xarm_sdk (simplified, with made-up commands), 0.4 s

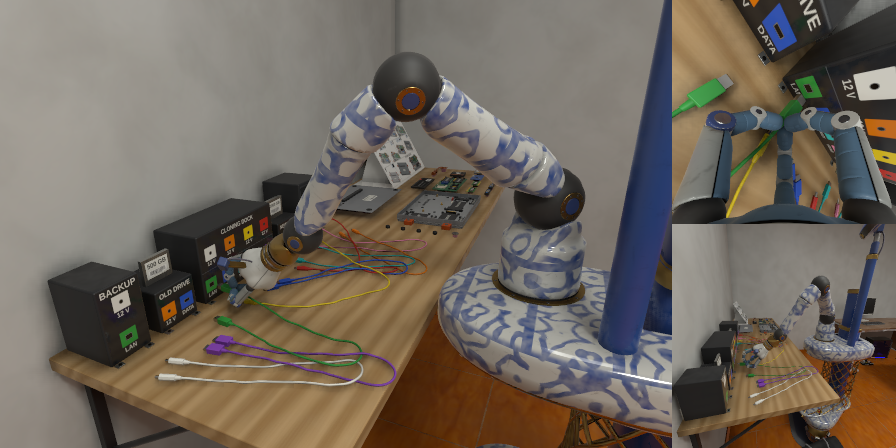R 644 178 39, 77 -4 -64, 28 -88 39, 4, tips 0 -10 133, 8 5 131, -8 6 132. Base. Camera 42 841 494, 43 -83 -34, -89 -45 -4
arm.set_servo_cartesian([644.5, 177.7, 38.9, 148.6, -41.7, 39.6])
arm.set_gripper_position(23)
arm.move_thumb(0.0, -10.4, 132.7)
arm.move_index(7.7, 4.7, 130.9)
arm.move_middle(-8.4, 6.0, 132.5)
base.move(0.0, 0.0, 0.0)

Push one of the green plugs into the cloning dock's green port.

arm.set_servo_cartesian([658.5, 178.7, 40.6, 148.6, -41.7, 39.6])
arm.set_gripper_position(0)
arm.move_thumb(0.0, -7.7, 130.9)
arm.move_index(8.0, 5.0, 131.4)
arm.move_middle(-5.7, 3.0, 130.1)
base.move(0.1, 0.0, 0.0)
